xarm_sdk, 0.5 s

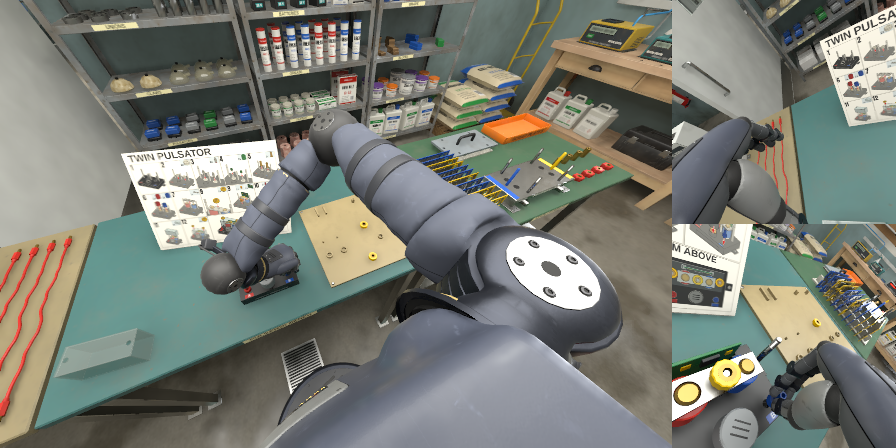R 421 -118 62, 2 -7 -100, 24 -97 7, 0, tips 14 41 125, 24 54 126, 6 56 125, -10 43 56, -22 42 51. L 573 264 348, 0 0 -100, -100 0 0, 96, tips 15 12 123, 21 -106 124, 4 -106 125, -13 -107 122, -28 -104 102. Base. Head -39 51. Camera 109 -48 615, 49 -39 -78, -63 -78 0
right.set_servo_cartesian([421.2, -118.5, 61.8, 176.0, -0.2, 14.0])
right.set_gripper_position(0)
right.move_thumb(14.4, 41.0, 124.6)
right.move_index(23.6, 53.8, 125.7)
right.move_middle(6.4, 56.4, 125.4)
right.move_ring(-10.1, 43.2, 55.8)
right.move_little(-21.9, 42.0, 51.0)
left.set_servo_cartesian([573.5, 264.0, 348.1, -180.0, 0.0, -90.0])
left.set_gripper_position(850)
left.move_thumb(15.1, 12.0, 123.1)
left.move_index(21.1, -105.7, 124.2)
left.move_middle(4.0, -106.2, 125.3)
left.move_ring(-12.5, -106.9, 121.5)
left.move_little(-28.1, -104.4, 102.2)
base.move(0.0, 0.0, 0.0)
head.move(-38.9, 51.0)

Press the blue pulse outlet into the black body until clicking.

right.set_servo_cartesian([421.1, -118.7, 45.6, 176.6, -1.0, 14.0])
right.move_thumb(15.7, 49.5, 121.2)
right.move_index(22.3, 48.5, 123.8)
right.move_middle(6.2, 51.4, 123.3)
right.move_ring(-10.2, 43.5, 55.6)
right.move_little(-21.3, 41.2, 51.6)
left.set_servo_cartesian([573.7, 264.6, 348.0, -180.0, 0.0, -90.0])
head.move(-38.7, 50.9)
